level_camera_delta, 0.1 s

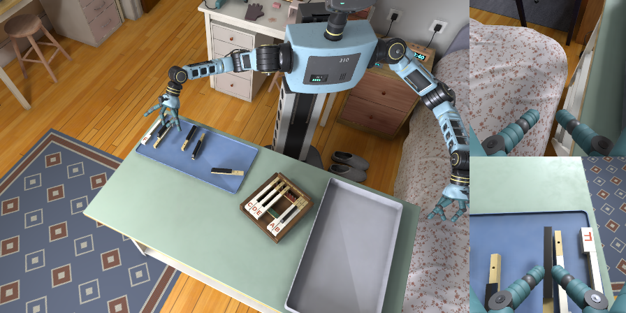R -312 1143 929, -32 73 -61, -89 -1 46, 112, tips 19 -88 118, 19 88 118, -19 10 132, -19 -10 132. L 783 1129 472, -8 69 -71, -99 0 11, 112, tips 19 88 119, 19 -88 119, -19 -17 132, -19 17 131. Base. Camera 1254, 0 83 55, 100 0 0

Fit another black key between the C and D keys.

R561493455499505499500t500500500i500500500m500482492r500518492 L500500500500500500500t500501500i500500500m500500500r500500500
